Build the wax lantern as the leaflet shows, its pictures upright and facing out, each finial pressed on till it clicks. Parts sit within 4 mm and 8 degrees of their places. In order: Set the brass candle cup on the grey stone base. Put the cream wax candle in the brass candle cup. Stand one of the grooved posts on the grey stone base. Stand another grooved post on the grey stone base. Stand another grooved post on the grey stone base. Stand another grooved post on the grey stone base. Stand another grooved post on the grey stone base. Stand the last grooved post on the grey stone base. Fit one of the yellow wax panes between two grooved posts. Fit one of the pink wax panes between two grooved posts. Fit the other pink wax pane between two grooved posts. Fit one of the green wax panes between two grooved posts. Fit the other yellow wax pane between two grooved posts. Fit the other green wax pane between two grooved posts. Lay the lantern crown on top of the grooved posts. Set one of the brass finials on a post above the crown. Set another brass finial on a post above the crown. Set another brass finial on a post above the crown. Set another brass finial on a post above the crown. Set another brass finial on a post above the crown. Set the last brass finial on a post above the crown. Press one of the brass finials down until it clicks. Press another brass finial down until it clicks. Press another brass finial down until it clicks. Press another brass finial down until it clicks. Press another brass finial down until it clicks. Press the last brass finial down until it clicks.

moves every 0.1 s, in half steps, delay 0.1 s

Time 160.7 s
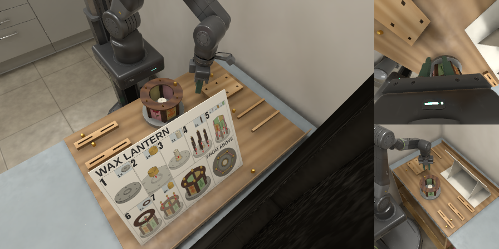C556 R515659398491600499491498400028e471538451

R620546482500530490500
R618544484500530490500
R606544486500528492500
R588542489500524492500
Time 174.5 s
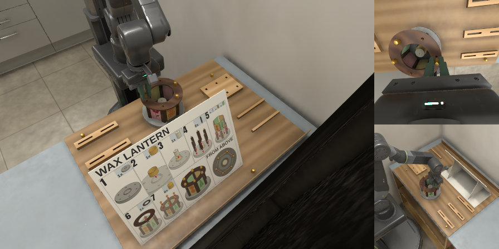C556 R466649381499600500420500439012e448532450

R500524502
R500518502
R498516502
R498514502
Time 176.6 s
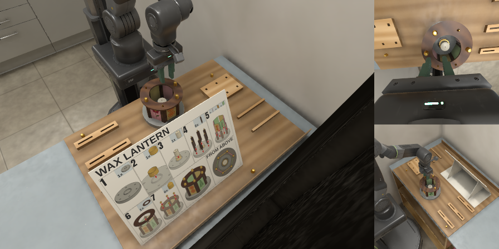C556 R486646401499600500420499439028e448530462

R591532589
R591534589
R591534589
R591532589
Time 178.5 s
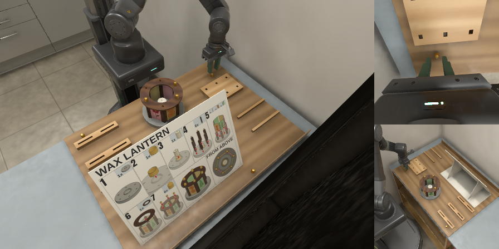C556 R532677445500600500421500439028e486542469

hold
hold
hold
R498514502
R498528502
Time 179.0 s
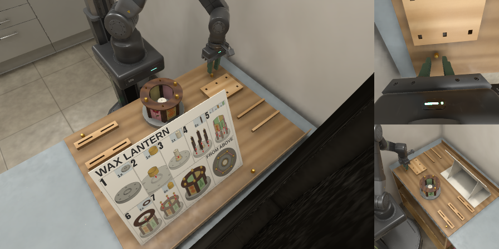C556 R531677445500600500421500439028e485541469

R498534500
R498530500500500498500
R498522500
R498512500
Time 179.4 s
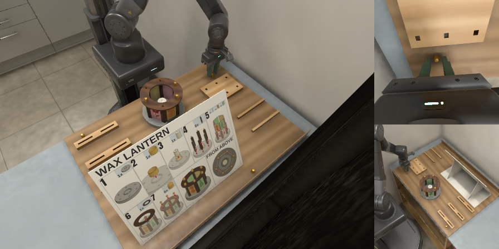C556 R531684445500600500421500439028e492545468

R498504500
hold
R498500500500500500480
hold
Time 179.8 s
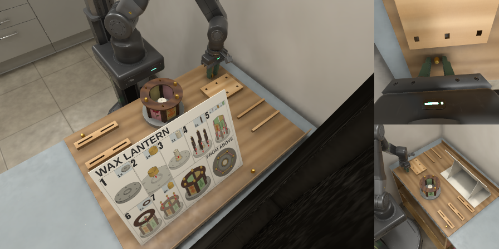C556 R531685445500600500421500439028e492546468

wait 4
R498498500500500500495
hold
hold
R498478500
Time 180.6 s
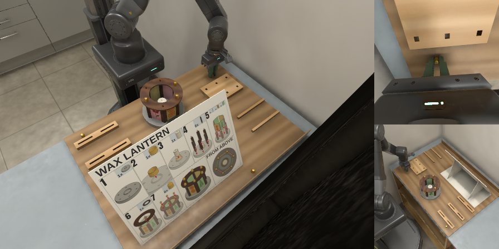C556 R531685445500600500421500439013e492546468

R492456496
R464444479
R433442457
R415442445
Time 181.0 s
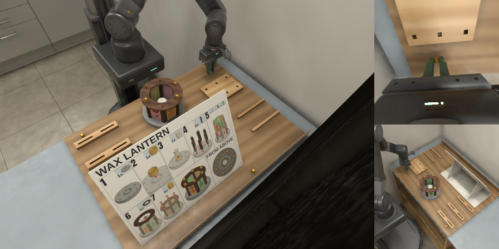C556 R527676442500600500421500439013e485541468

R409444441
R407444439
R405442439
R403444439
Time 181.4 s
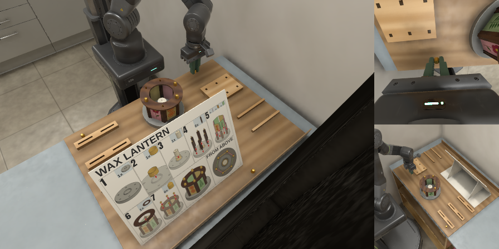C556 R505662427501600500421501439013e460532465

R405444439
R405444439
R407444439
R415452443
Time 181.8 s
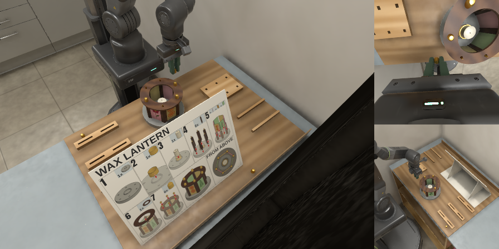C556 R487652416501600500421501439013e447529467

R429466453
R460492473
R486514490
R500516498
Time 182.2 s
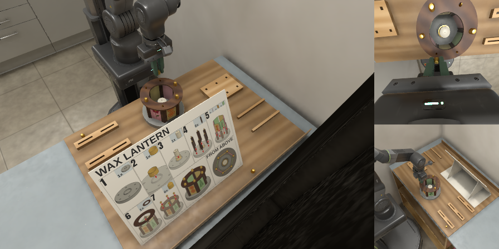C556 R475647408500600500421500439013e440528469

hold
hold
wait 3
R502500500
hold
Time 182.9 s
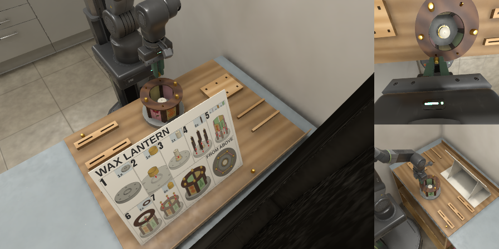C556 R475649408500600500421500439013e441528468

hold
R500500502
hold
R498502500
R498514502
R500526502
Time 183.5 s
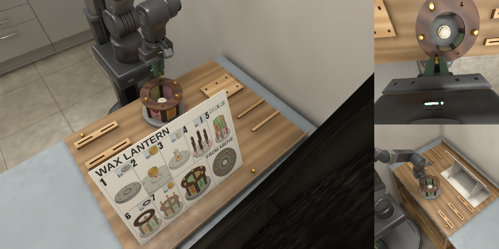C556 R475649408500600500421500439013e442528468

R500524502
R500518500
R500514502
R500514500
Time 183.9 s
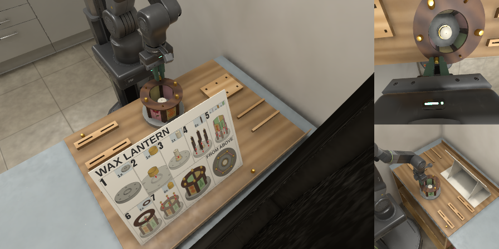C556 R475654408500600500421500439013e444529465

hold
hold
hold
R498502502500500500511
hold
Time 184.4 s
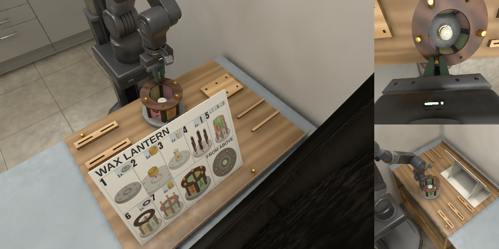C556 R476655408500600500421500439013e446529464

hold
R500502500
hold
hold
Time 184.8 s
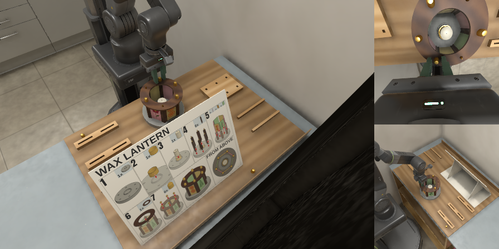C556 R475656408500600500421500439024e446529463

R500488502
R500468500
R480460488
R446472469
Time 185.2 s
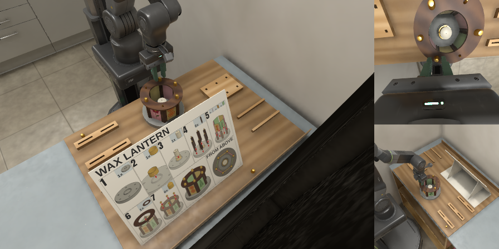C556 R475652408500600500421500439024e444529466

R415494449500500500504
R397514440
R389526434
R387528434
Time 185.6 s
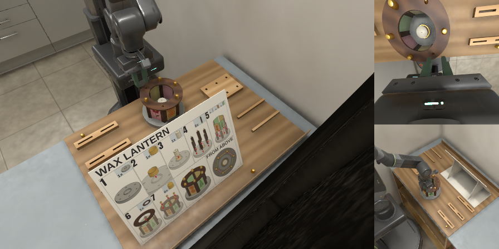C556 R457651397501600500421501439028e441529463

R387528434
R387530434
R387530434
R389530434
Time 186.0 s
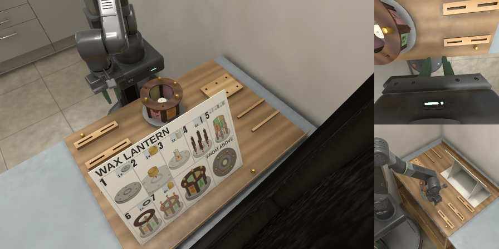C556 R433658382501600500421501439028e439532448

R389530434
R387530434
R401540443
R429562459
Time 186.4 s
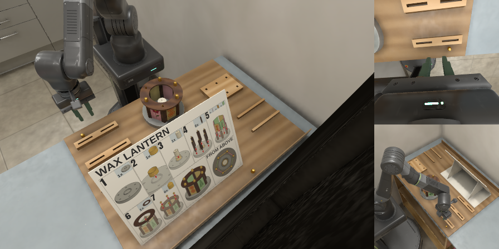C556 R409664368501600500421501439028e431538431

R460566475
R484550490
R496528500
R502510502500500502500
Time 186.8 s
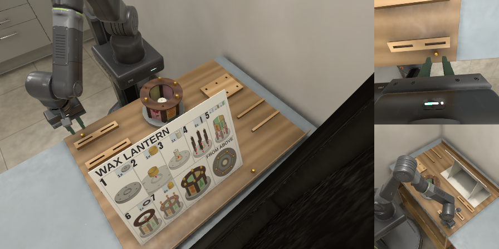C556 R401676363501600500421500439028e425545418

R502502502
hold
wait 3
R500498504
hold
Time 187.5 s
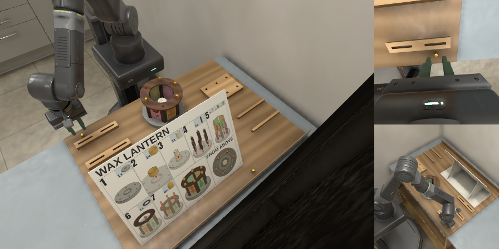C556 R401677364500600500421500439028e425546417

hold
R502498502
hold
R502500502
R502514502
R502528500
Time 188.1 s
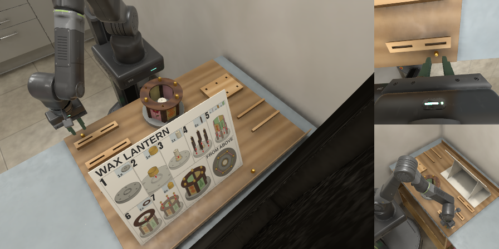C556 R401677364500600500421500439028e425546417

R502534500
R502530502
R502522504498500500500
R500512502
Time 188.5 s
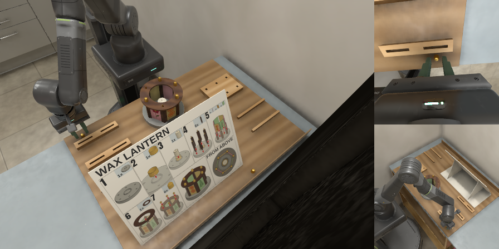C556 R402683364500600500421500439028e425549412

hold
hold
R500498502500500500480
hold
hold
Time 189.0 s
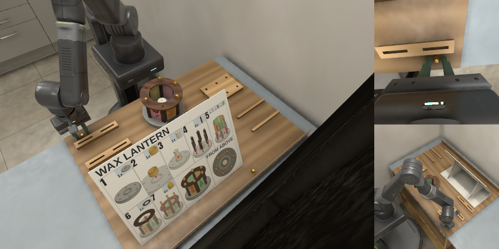C556 R402685364500600500421500439028e424550411

hold
hold
hold
R502498502500500500495
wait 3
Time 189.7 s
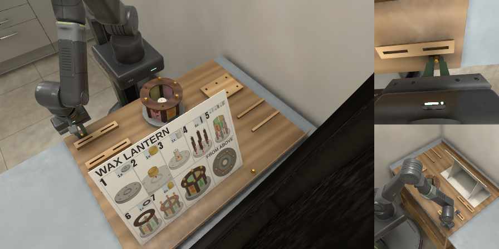C556 R402685364500600500421500439013e424550411

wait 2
R500478502
R506456506
R536444523
R569442543
R591442555
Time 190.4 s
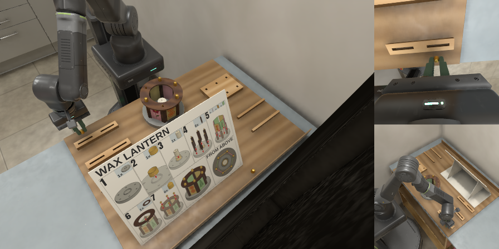C556 R405678365500600500421500439013e427545418

R599442559
R601444561
R601444561
R601442561
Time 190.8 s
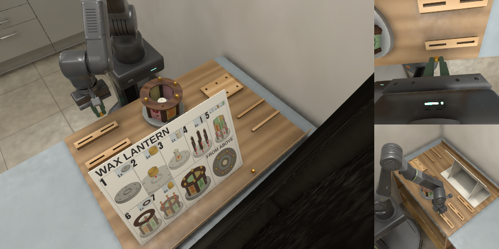C556 R425665377499600500421499439013e437536436

R603442558
R603444558
R599446559
R591452555
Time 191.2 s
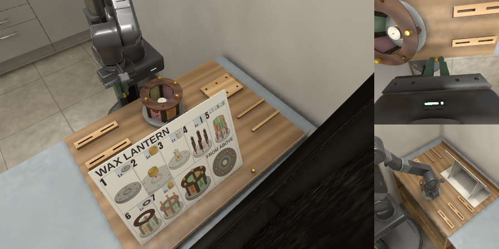C556 R449652391499600499421499439013e440529460

R577464545
R546492527
R516514510
R502516500
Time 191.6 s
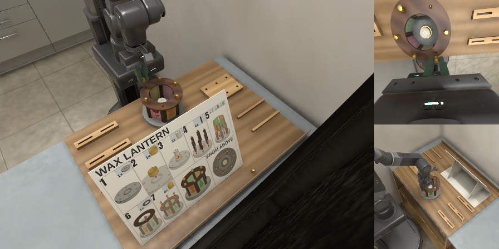C556 R462646399499600499421499439013e440528466

hold
hold
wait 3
R500500498
hold
